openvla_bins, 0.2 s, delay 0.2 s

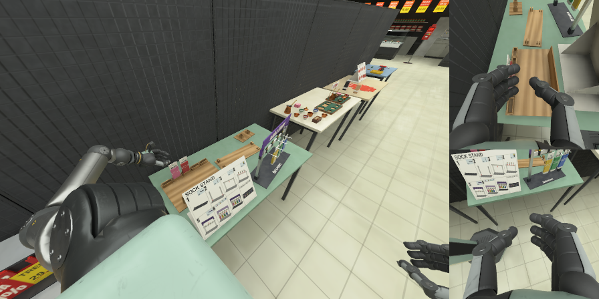R 426 253 337, -26 8 96, 89 -38 27, 21, tips 0 -20 145, 23 18 147, 0 18 146, -23 18 147. L -334 58 858, 56 11 82, 65 56 -51, 17, tips 0 18 145, 23 -16 146, 0 -17 146, -23 -16 147. Base. Head 44 41. Camera 892, 0 -76 -65

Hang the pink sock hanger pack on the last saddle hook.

128 128 128 128 128 128 43 128 128 128 128 128 128 128 128 128 128 128 128 111 138 152 127 123 124 36 128 128 128 128 128 128 128 128 128 128 128 128 128 128 128 128 128
